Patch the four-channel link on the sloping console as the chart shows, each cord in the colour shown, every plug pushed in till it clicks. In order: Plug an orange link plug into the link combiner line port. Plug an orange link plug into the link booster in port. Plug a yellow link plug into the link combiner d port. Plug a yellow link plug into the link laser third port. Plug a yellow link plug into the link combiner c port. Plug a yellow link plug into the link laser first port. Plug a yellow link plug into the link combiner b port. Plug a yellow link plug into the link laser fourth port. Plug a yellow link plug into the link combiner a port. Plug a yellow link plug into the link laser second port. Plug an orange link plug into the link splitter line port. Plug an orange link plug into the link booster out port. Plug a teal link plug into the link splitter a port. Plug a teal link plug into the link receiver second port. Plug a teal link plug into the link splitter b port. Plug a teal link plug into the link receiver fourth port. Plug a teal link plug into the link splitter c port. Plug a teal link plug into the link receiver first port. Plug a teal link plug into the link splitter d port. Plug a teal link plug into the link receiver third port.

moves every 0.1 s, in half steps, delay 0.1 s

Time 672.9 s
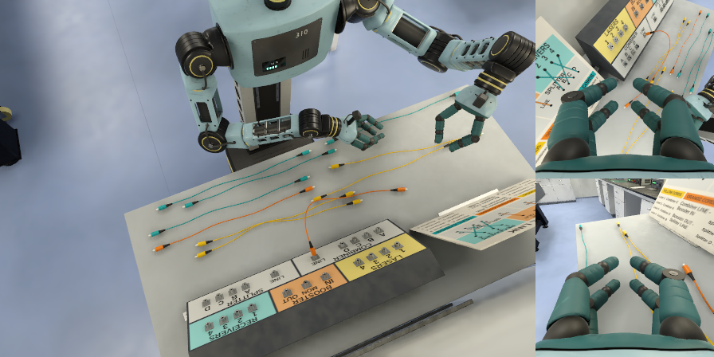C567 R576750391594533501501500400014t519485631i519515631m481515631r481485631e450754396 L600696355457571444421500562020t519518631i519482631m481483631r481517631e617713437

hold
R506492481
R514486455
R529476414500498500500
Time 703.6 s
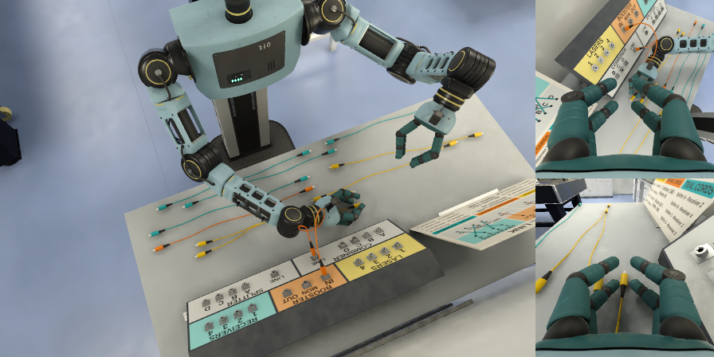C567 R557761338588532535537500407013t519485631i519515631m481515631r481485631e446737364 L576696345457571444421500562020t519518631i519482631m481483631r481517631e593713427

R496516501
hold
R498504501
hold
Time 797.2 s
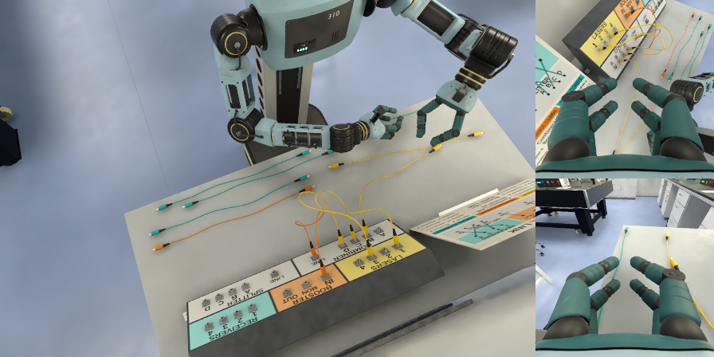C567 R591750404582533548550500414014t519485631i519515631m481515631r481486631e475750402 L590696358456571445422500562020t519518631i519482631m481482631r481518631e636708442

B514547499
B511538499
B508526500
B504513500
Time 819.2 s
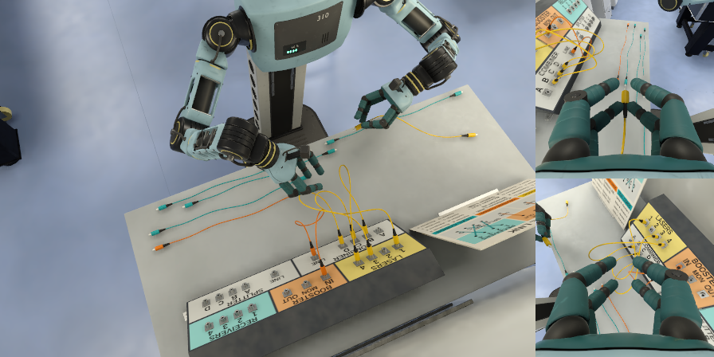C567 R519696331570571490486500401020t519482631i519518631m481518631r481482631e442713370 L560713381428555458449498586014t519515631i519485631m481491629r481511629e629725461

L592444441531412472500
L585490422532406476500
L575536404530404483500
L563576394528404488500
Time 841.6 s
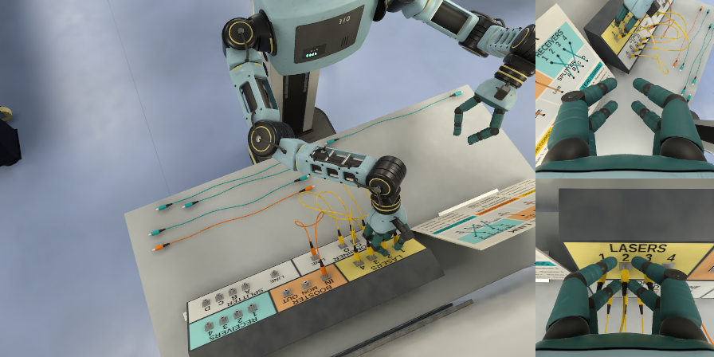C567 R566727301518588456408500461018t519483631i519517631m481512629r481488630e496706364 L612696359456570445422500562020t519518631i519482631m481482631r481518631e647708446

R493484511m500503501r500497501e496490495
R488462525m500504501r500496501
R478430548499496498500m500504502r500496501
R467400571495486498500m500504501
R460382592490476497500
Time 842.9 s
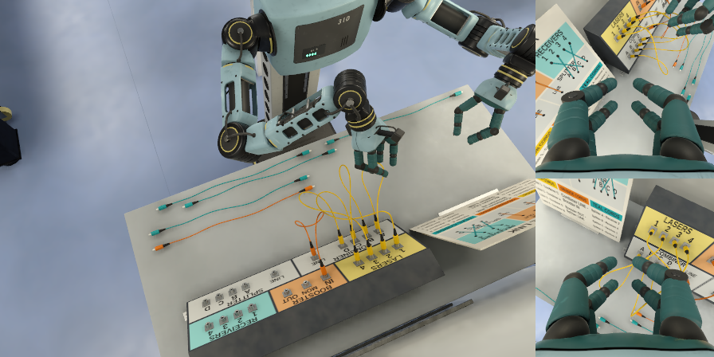C567 R562701342545581462437499423019t519483631i519518631m481518631r481482631e477705361 L612695359456570445422500562020t519518631i519482631m481482631r481518631e647708446

R547566653509432478500
R549574648509430470500e486600545
R554584642508426461500e475612562
R559598628506424451500e459618578
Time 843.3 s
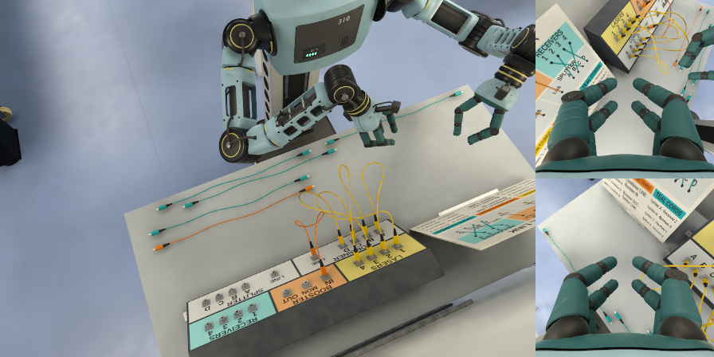C567 R571712370565575488474507404019t519483631i519518631m481518631r481482631e476717365 L612696359456570445422500562020t519518631i519482631m481482631r481518631e647708446

R563614609503422442500e450612587
R559628585502430438500
R548638564499444441500
R531630540498464450500
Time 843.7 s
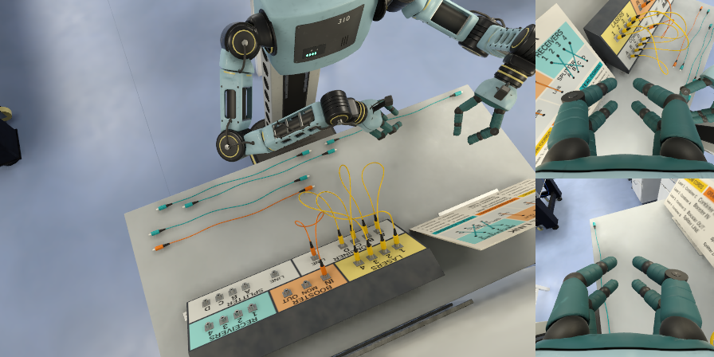C567 R581729390581555522520510402019t519483631i519518631m481518631r481482631e469735378 L612696359456570445422500562020t519518631i519482631m481482631r481518631e646708446

R515610520497482461500
R505576509498494475500
hold
R499518503
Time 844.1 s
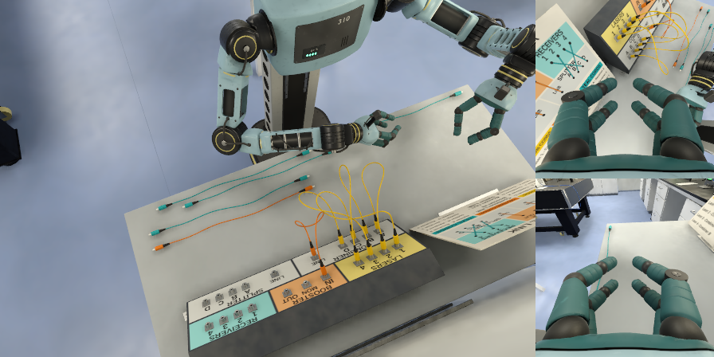C567 R586746395586536535536503407019t519483631i519518631m481518631r481482631e464744388 L612696359456570445422500562020t519518631i519482631m481482631r481518631e646708446

R498506501499500498500
hold
hold
hold
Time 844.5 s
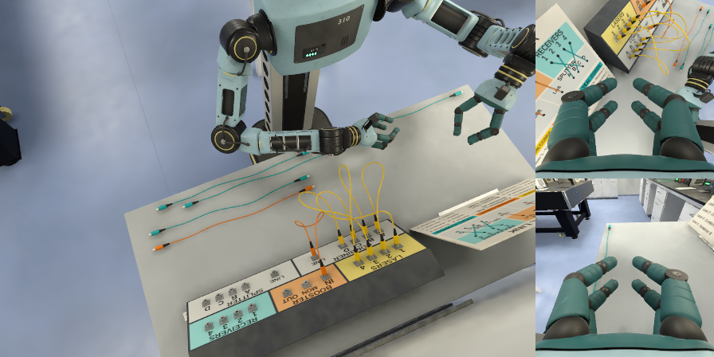C567 R586749395588533535536501407019t519483631i519518631m481518631r481482631e463744390 L612696359456570445422500562020t519518631i519482631m481482631r481518631e646708446

B500499500
B499493500
B497483500
B495472500
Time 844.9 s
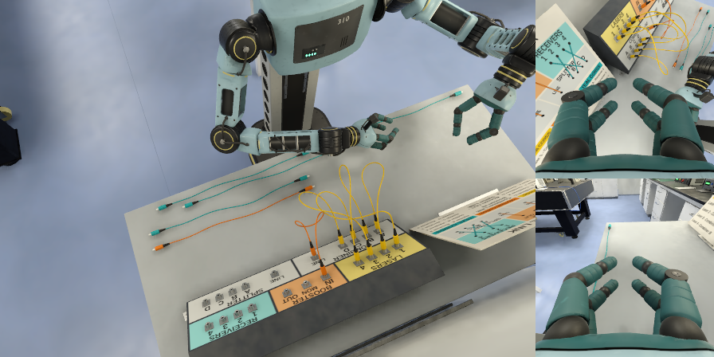C567 R585750395588534535536501407019t519483631i519518631m481518631r481482631e462744389 L611696359455570445422499562020t519518631i519482631m481482631r481518631e645708445

B493462500
B491452501
B490445501
B489440501
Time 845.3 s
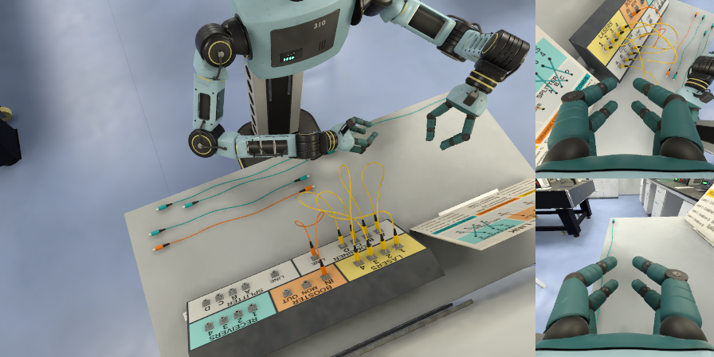C567 R566749391588533535537501407019t519483631i519518631m481518631r481482631e446744386 L592696355456570444422500562020t519518631i519482631m481482631r481518631e630708442

B488437500
B488435500
B488436501
B489438501
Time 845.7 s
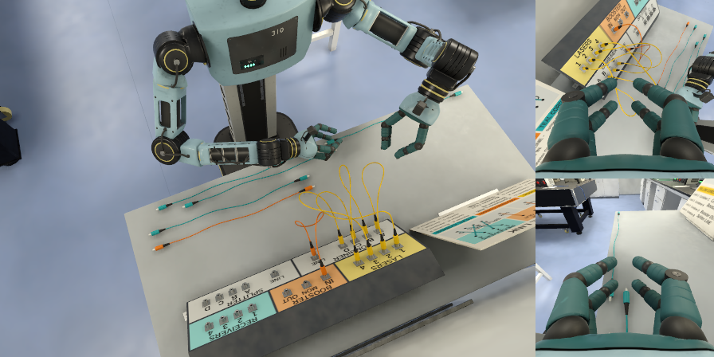C567 R539749386588533535537501407019t519483631i519518631m481518631r481482631e420744381 L565696350456570444422500562020t519518631i519482631m481482631r481518631e603708437

B490443500
B491450500
B492459501
B494469501
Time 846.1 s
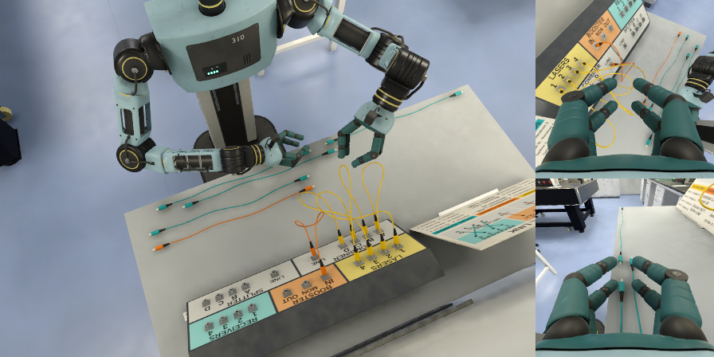C567 R515749381588533535537501407019t519483631i519518631m481518631r481482631e395744376 L541695345456571444421500562020t519518631i519482631m481482631r481518631e578708432

B496479500
B498490500
hold
R503500503
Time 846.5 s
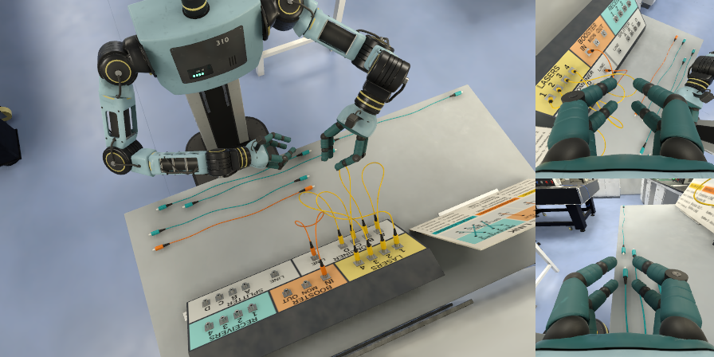C567 R507749379588533535537501407019t519483631i519518631m481518631r481482631e385744374 L533695344456571444421500562020t519518631i519482631m481482631r481518631e568708431

hold
hold
hold
hold
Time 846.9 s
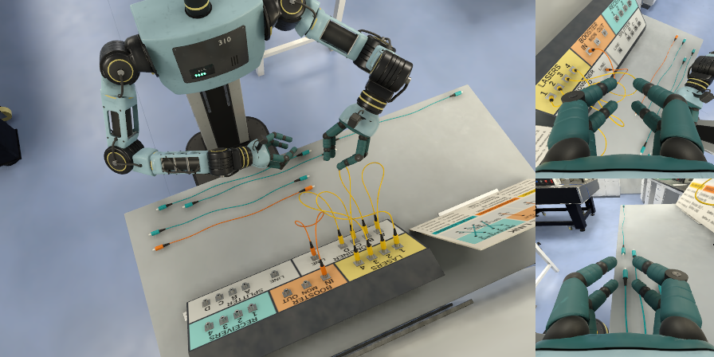C567 R508749380588533535537501407019t519483631i519518631m481518631r481482631e386744374 L534696344456570444421500562020t519518631i519482631m481482631r481518631e568708431

hold
R506500485t500502500i500497500m500497500r500503500
R514502466t500503499i500495499m500496499r500504499
R526508434499500498500t500509496i500486494m500487495r500514495
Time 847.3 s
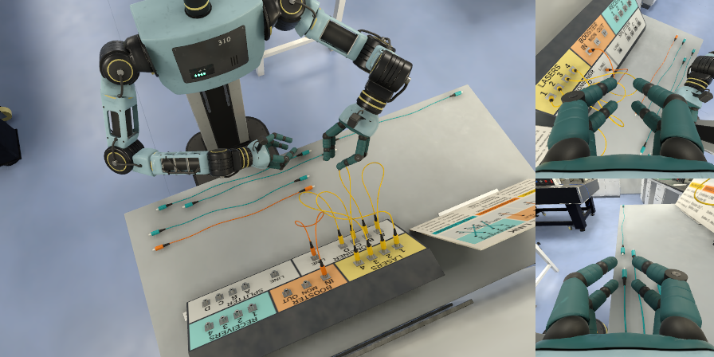C567 R509749379588533535537501407017t519484631i519516631m481517631r481484631e386744374 L534696344456570444421500562020t519518631i519482631m481482631r481518631e568708431

R536516407t500503499i500495498m500496499r500504499
R542524390t500506498i500490496m500490496r500510496
R543532386t500496503i500507503m500506503r500494503
R535532405t500496502i500507503m500506503
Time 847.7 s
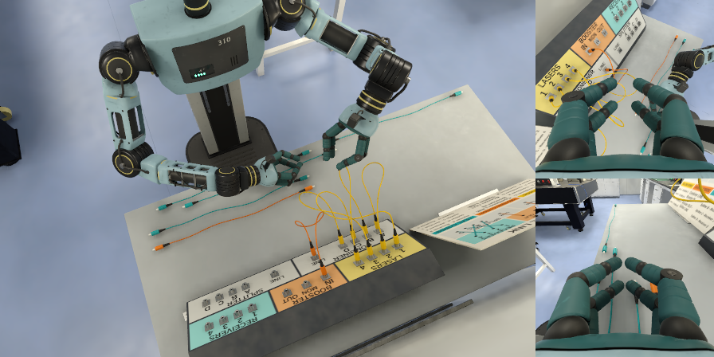C567 R515753364588533536538501407001t519490629i519507628m481508628r481493628e393743370 L534696344456571444421500562020t519518631i519482631m481482631r481518631e568708431

R526526429
R513516459
hold
R500504494
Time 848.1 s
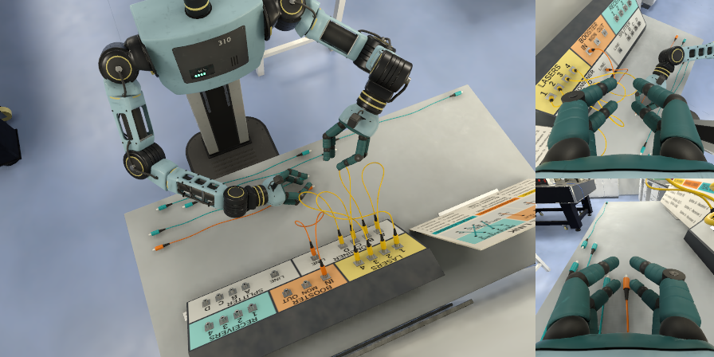C567 R519757353588532536538501407013t519485631i519514631m481515631r481486631e402741368 L535696344456570444421500562020t519518631i519482631m481482631r481518631e568708431

hold
hold
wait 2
R503512503499496498500
R506524504499492498500
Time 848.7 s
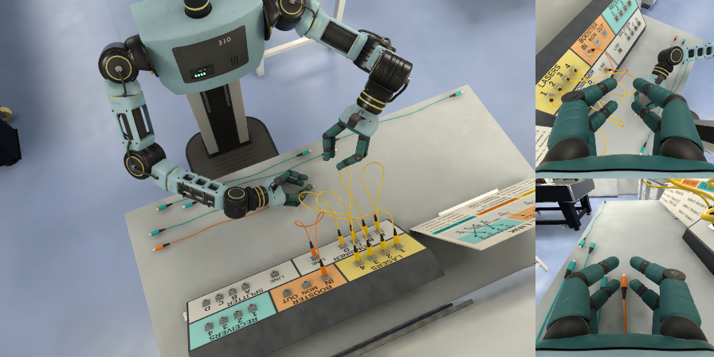C567 R519757352588533535537500407013t519485631i519515631m481515631r481486631e403741368 L535696344456570444421500562020t519518631i519482631m481482631r481518631e568708431

R506530504499492498500
R503530501
R501524502
R498520501
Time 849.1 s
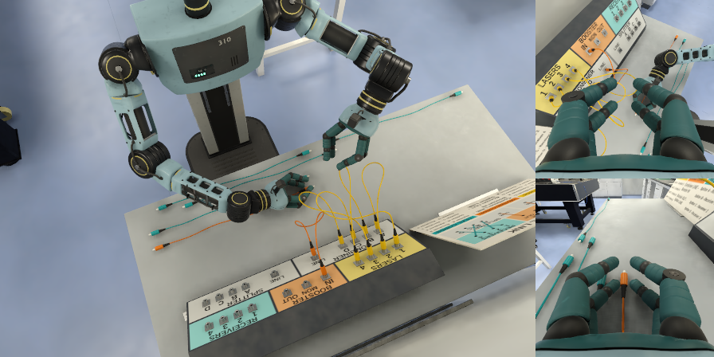C567 R520762353587532538541500409013t519485631i519515631m481515631r481485631e406742369 L535696344456570444421500562020t519518631i519482631m481482631r481518631e568708431

hold
hold
R498502501
hold
hold
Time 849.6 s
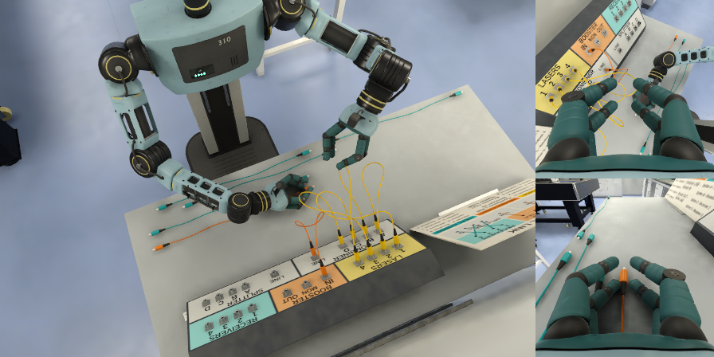C567 R520764353587532539541500409013t519485631i519515631m481515631r481485631e406742370 L534696344456570444421500562020t519518631i519482631m481482631r481518631e568708431

Rm500492499r500508499
Rm500484493r500516493
Rm500486494
R498502501r500511494
Rr499510495
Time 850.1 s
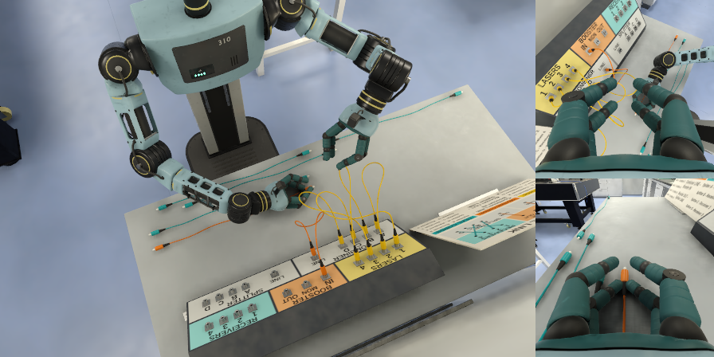C567 R520764353587532539541500409013t519485631i519515631m481509629r481490630e406742370 L534696344456570444421500562020t519518631i519482631m481482631r481518631e568708431

hold
Rr499510496
Rr499510496
Rr499509496
Rr499509496
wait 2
R496480501
R494460506
R483436536498502501500
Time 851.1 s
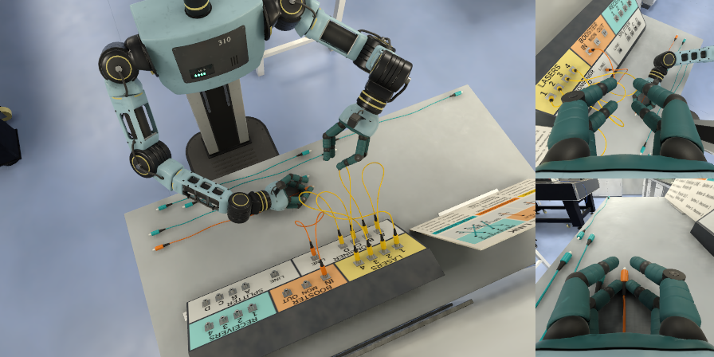C567 R520763353587532538541500409013t519485631i519515631m481509629r481489630e406742370 L535696344456570444421500562020t519518631i519482631m481482631r481518631e568708431

R465420565499504503500
R446392571499516509500
R434366555498530513500
R432346530498542518500
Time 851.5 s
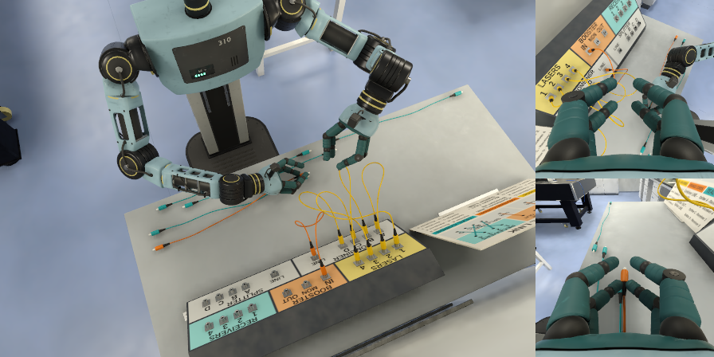C567 R516752360587535535537500407013t519485631i519515631m481509629r481489630e397742368 L535696344456570444421500562020t519518631i519482631m481482631r481518631e568708431

R434336510498548518500
R431336490499558522500
R428342474502566523500
R426358458505576526500
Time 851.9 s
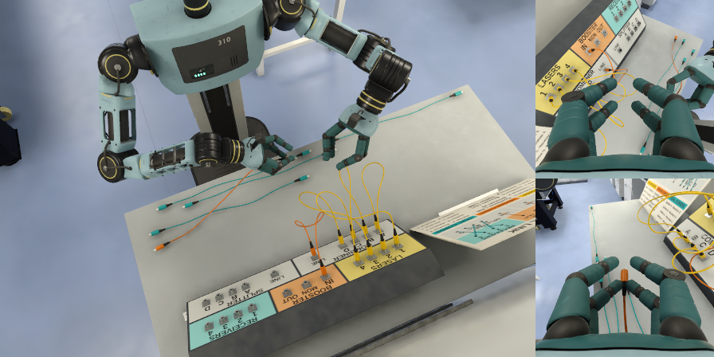C567 R506727362588545512513501401013t519485631i519515631m481509629r481489630e388734362 L534696344456570444421500562020t519518631i519482631m481482631r481518631e568708431

R425378443507582527500
R428402432512586528500
R430424425514586527500
R433444417514588527500e549416458
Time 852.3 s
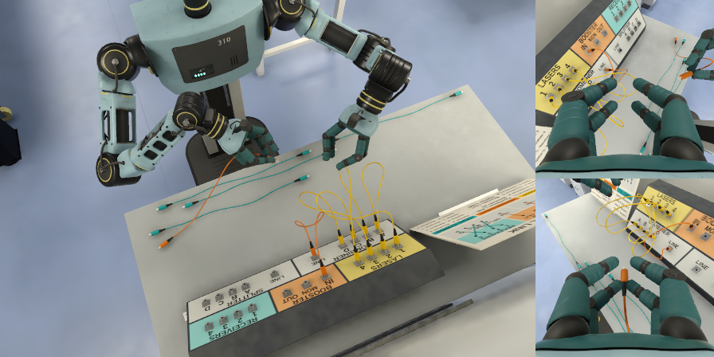C567 R492706352576560474465504406014t519485631i519515631m481509629r481489630e393724353 L534696344456570444421500562020t519518631i519482631m481482631r481518631e568708431

R441462408515586526500e535406460
R454492391518584528500e527418469
R469524375520578527500e530442481
R491560370519564525500e532474493
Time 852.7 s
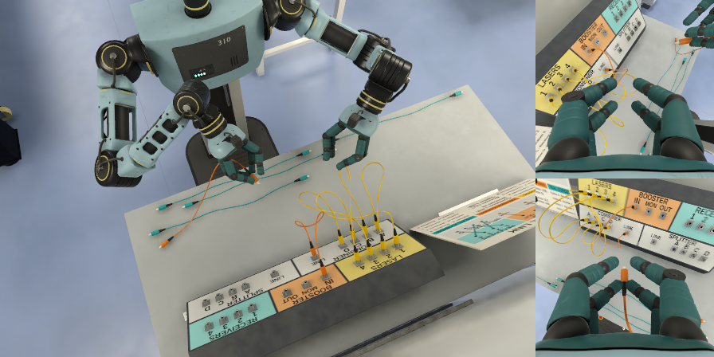C567 R484701338552571453430504428014t519485631i519515631m481509629r481489630e399711347 L534696344456570444421500562020t519518631i519482631m481482631r481518631e568708431

R511590371518548521500e534496501
R528612378517532518500e534510505
R536622384517522511500e537516508
R539622391516518509500
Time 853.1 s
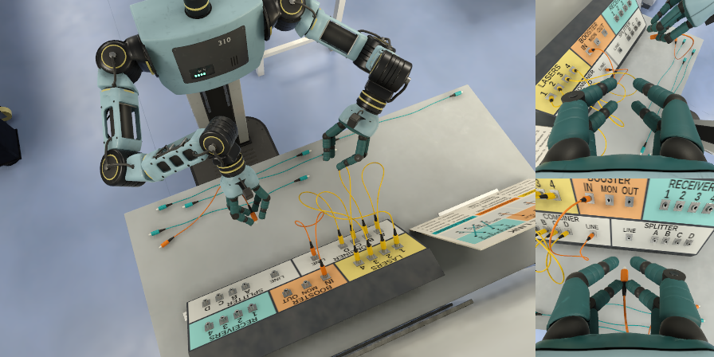C567 R485716315526583451411500454014t519485631i519515631m481509629r481489630e404708346 L534696344456571444421500562020t519518631i519482631m481482631r481518631e568708431

R537616398513514506500
R531598417510510505500
R521574440506508504500
R511544464
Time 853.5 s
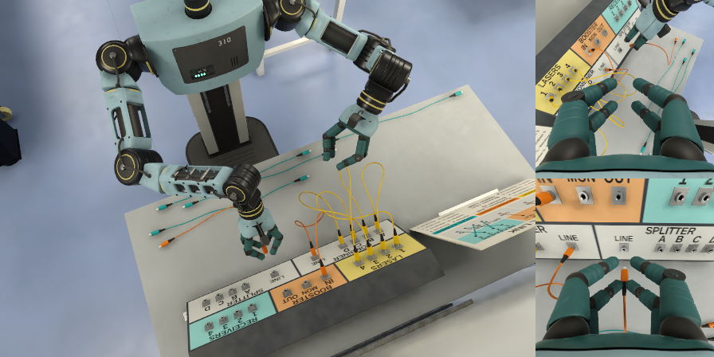C567 R491734299518588456408500461014t519485631i519515631m481509629r481489630e412710348 L535696344456571444421500562020t519518631i519482631m481482631r481518631e568708431

R505522483
hold
hold
hold
